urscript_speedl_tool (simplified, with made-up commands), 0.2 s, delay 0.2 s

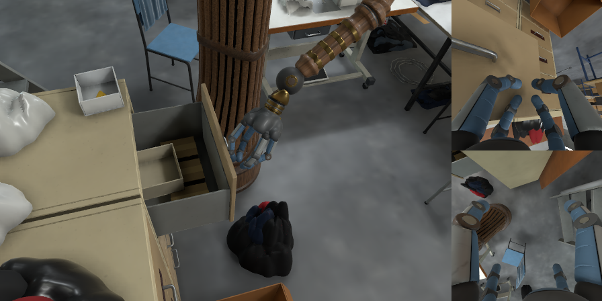R -669 429 1235, 0 100 -8, -69 6 72, 195, tips 0 -110 179, 109 0 179, 0 109 179, -109 0 179. L 65 879 628, -48 70 -53, 86 50 -11, 36, tips 0 28 179, 28 0 179, 0 -28 179, -27 0 178. Camera 2091, 1 80 60, 100 -2 0

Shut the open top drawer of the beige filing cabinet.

right: speedl(in_tool([0.000, 0.000, 0.000, 0.00, 0.00, 0.00]), a=5)
right: rq_move(0)
right: set_thumb([0.000, 0.000, 0.000])
right: set_index([0.000, 0.000, 0.000])
right: set_middle([0.000, 0.000, 0.000])
right: set_ring([0.000, 0.000, 0.000])
left: speedl(in_tool([-0.020, -0.174, 0.147, 0.12, 0.12, 0.19]), a=5)
left: rq_move(198)
left: set_thumb([0.000, 0.000, 0.000])
left: set_index([0.000, 0.000, 0.000])
left: set_middle([0.000, 0.000, 0.000])
left: set_ring([0.000, 0.000, 0.000])
